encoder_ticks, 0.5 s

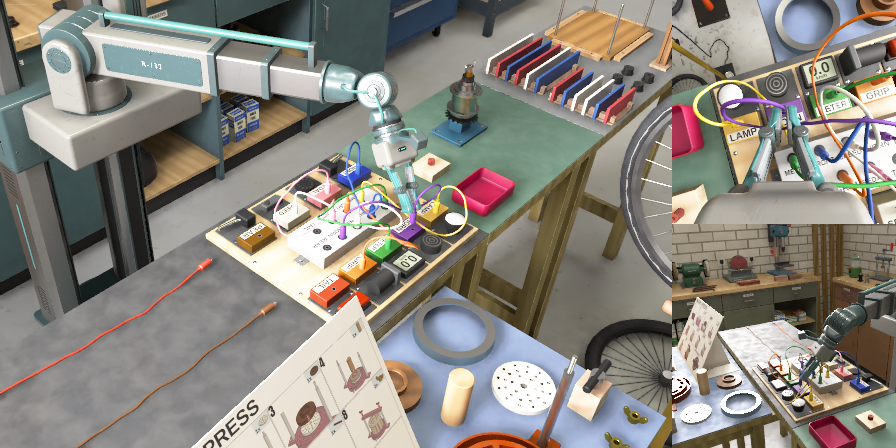R joints -25 92 86 86 -24 -64 45, 754 229 86, 56 -15 -81, -26 -97 -1, 5. Torso joints 624. Camera 1369 -743 960, -49 60 -63, 75 66 5
1769,3089,86,86,1774,1315,2560,5,624

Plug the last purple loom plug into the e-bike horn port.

1769,3073,86,85,1768,1338,2572,0,624
